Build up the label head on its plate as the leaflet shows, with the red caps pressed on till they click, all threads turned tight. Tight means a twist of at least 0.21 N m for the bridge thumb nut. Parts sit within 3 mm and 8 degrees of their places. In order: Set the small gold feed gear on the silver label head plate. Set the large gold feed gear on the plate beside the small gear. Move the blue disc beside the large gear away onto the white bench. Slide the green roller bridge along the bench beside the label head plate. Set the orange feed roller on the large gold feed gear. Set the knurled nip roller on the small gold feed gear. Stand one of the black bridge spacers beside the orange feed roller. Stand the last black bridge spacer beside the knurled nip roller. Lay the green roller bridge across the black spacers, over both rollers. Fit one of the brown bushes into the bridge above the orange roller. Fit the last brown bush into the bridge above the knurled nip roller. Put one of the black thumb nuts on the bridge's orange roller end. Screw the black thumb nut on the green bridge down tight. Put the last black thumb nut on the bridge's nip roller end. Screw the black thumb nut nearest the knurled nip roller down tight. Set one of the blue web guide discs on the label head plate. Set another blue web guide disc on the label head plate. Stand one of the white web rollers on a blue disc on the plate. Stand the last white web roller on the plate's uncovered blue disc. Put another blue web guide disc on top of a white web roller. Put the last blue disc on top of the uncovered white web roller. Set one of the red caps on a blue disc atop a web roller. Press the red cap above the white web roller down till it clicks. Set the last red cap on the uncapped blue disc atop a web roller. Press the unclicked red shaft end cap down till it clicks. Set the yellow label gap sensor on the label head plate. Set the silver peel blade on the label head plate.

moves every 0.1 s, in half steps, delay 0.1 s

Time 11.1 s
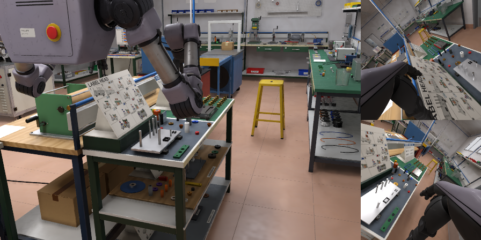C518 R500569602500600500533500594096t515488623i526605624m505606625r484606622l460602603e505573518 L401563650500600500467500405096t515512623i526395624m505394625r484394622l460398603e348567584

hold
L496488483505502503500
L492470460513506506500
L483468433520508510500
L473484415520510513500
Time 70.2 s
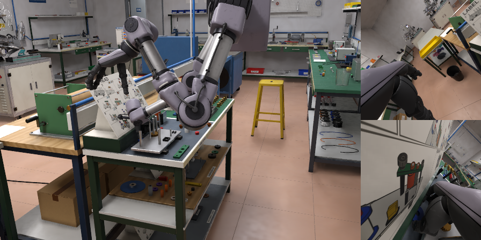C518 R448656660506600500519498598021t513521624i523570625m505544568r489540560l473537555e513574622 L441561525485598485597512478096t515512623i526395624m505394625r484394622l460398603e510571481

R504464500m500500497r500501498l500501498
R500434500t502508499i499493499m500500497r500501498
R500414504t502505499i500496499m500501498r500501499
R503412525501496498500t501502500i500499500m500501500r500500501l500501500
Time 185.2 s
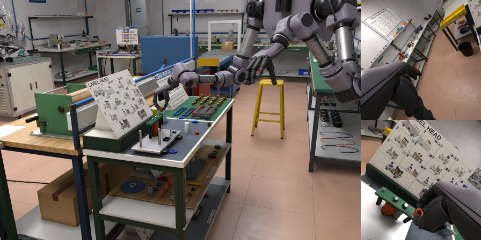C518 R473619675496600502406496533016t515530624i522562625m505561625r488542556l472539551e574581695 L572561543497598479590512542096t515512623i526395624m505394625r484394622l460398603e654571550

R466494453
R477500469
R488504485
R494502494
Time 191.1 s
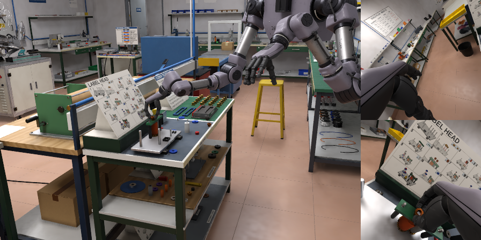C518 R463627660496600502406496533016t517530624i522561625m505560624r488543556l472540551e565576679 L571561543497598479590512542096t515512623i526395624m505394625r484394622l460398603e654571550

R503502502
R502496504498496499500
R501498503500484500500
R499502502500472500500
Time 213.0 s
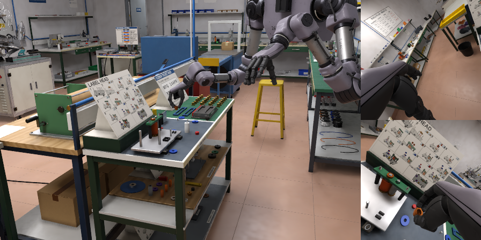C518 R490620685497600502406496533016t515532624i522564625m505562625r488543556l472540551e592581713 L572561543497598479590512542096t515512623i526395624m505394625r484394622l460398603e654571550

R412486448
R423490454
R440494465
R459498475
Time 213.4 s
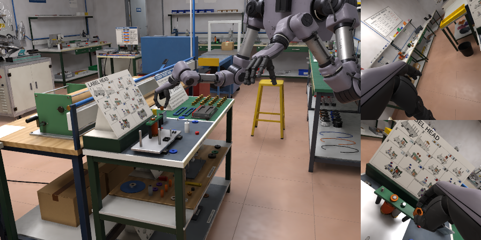C518 R473617675497600502406496533016t515532624i522564625m505562625r488543556l472540551e575581697 L571561543497598479590512542096t515512623i526395624m505394625r484394622l460398603e654571550

R478502486499500502500
R490504494
hold
R498500499
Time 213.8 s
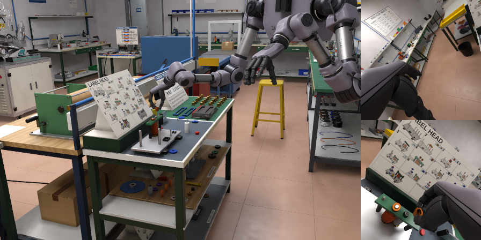C518 R468617672496600501406496533016t515532624i522564625m505562625r488543556l472540551e569579692 L571561543497598479590512542096t515512623i526395624m505394625r484394622l460398603e654571550

hold
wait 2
R498508492
R493516484497500501500
R493518481
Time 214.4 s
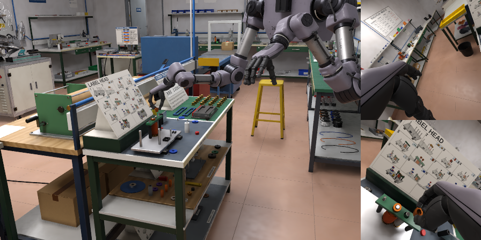C518 R468618672496600501406496533016t515532624i522564625m505562625r488543556l472540551e569579692 L571561543497598479590512542096t515512623i526395624m505394625r484394622l460398603e654571550

R494514487
R497514493
R498512496
R500510500
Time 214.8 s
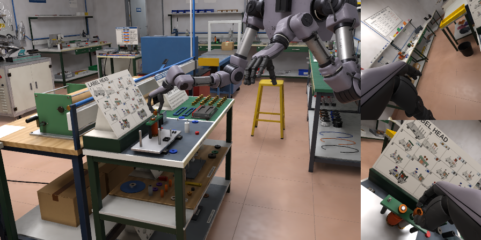C518 R466622669496600500406496533016t515532624i522564625m505562625r488543556l472540551e569579689 L571561543497598479590512542096t515512623i526395624m505394625r484394622l460398603e654571550

R500508500
R500510500
R500508500
R500504500
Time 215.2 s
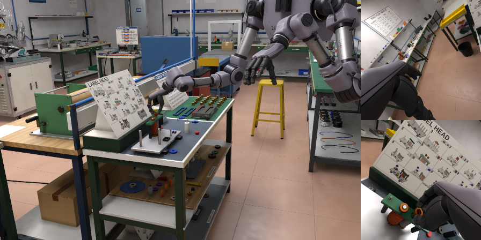C518 R466624669496600500406496533016t515532624i522564625m505562625r488543556l472540551e569579689 L571561543497598479590512542096t515512623i526395624m505394625r484394622l460398603e654571550

hold
hold
R500506500500484500500
R500510500498470499500
R502512501498476499500
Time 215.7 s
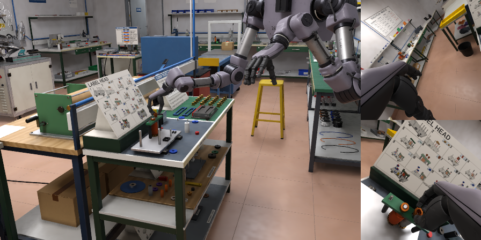C518 R466624668496600500404496529016t515532624i522564625m505562625r488543556l472540551e569579689 L571561543497598479590512542096t515512623i526395624m505394625r484394622l460398603e654571550

R500508500500494500500
R499504497499514502500
R500504500500530500500
R500504500500538500500
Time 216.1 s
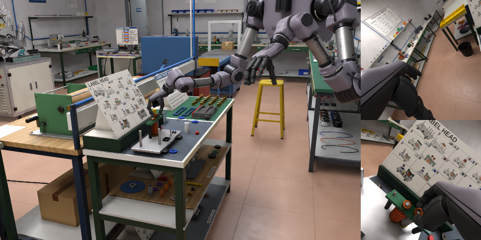C518 R466626668496600499403496523016t515532624i522564625m505562625r488543556l472540551e569579691 L571561543497598479590512542096t515512623i526395624m505394625r484394622l460398603e654571550

R501504498500534500500
R500504500500508500500
R500502500500482500500
R500502500500480500500
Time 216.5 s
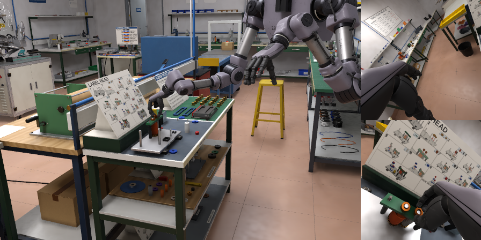C518 R466627668496600500409496541016t515532624i522564625m505562625r488543556l472540551e568579686 L571561543497598479590512542096t515512623i526395624m505394625r484394622l460398603e654571550

hold
hold
hold
R500502500
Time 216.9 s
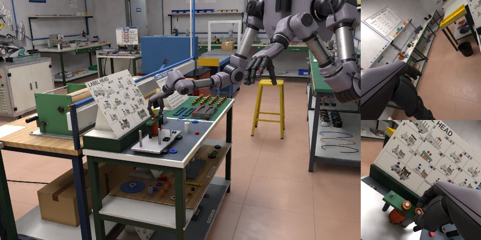C518 R466627668496600499406496533016t515532624i522564625m505562625r488543556l472540551e569579688 L571561543497598479590512542096t515512623i526395624m505394625r484394622l460398603e654571550

R500506500t501514496i499492497m500494498
R500506500t500505499i500497499m500498499
Rt500499500i500501500m500501500
hold
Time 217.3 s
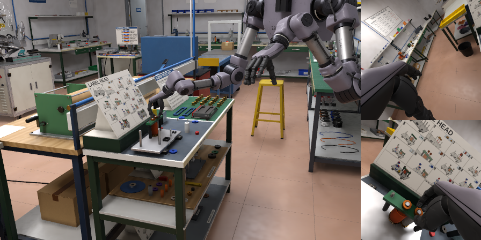C518 R466628668496600499406496533017t515532624i522564625m505563625r488543556l472540551e569579688 L571561543497598479590512542096t515512623i526395624m505394625r484394622l460398603e654571550

Ri500501500m500501500
Rt500500499i500501500m500501500
Rt500498500i500503500m500503500
Rt500494500i501505500m500506500r500499503l500499502
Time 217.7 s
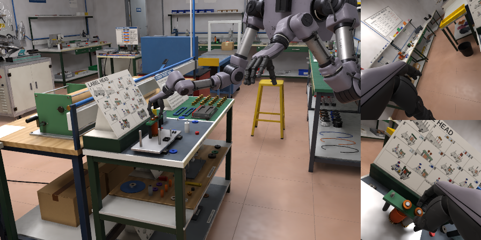C518 R466628668496600499406496533021t515530624i522566625m505565625r488543556l472540551e569579688 L571561543497598479590512542096t515512623i526395624m505394625r484394622l460398603e654571550

Rr500498506l501498505
Rr500498508l501497506
Rl500498506
Rr500499504
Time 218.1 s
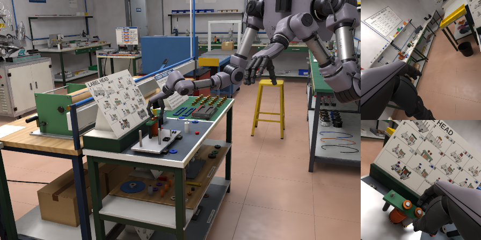C518 R466628668496600499406496533031t515524624i523571625m505570625r489541561l473538555e569579688 L571561543497598479590512542096t515512623i526395624m505394625r484394622l460398603e654571550

Rr500500503
Rr500500502l500500501
Rl500500501
R500498500t500497500i500502500m500502500
R506480506m500503500
